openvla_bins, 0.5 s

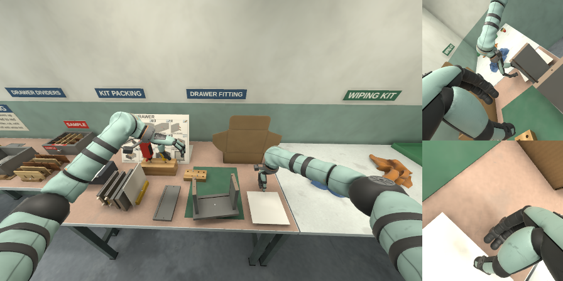R 251 230 685, -1 100 7, 3 -7 100, 21, tips 13 23 105, 17 56 105, 3 56 105. L -140 61 552, 27 76 59, -96 28 8, 40, tips 13 -13 104, 17 -66 105, 4 -65 105. Base. Camera 630, 0 -81 -59

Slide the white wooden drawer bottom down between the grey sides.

128 146 133 128 128 128 66 128 128 128 128 128 128 128 128 128 128 128 128 128 128 128 127 128 128 128 128 128 128 128 128 128 128 128 128
